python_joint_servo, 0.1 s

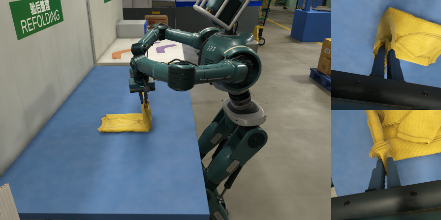R joints 101 36 -101 106 -73 68 -22, 426 -65 948, -5 30 -95, 100 -4 -7, 6. L joints 100 36 -100 105 -73 70 -25, 426 64 951, -6 -30 -95, 100 -1 -6, 7. Torso joints 361. Base. Camera 451 1260 1477, -9 -90 -43, -99 11 -1
right.servo_j([1.754, 0.635, -1.767, 1.844, -1.272, 1.185, -0.383])
right.gripper.move(0.006)
left.servo_j([1.740, 0.629, -1.741, 1.832, -1.272, 1.214, -0.430])
left.gripper.move(0.007)
torso.move(0.361)
base.move(0.000, 0.000, 0.000)

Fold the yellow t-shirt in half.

right.servo_j([1.717, 0.608, -1.769, 1.759, -1.263, 1.192, -0.444])
right.gripper.move(0.004)
left.servo_j([1.706, 0.599, -1.743, 1.745, -1.263, 1.221, -0.489])
left.gripper.move(0.005)
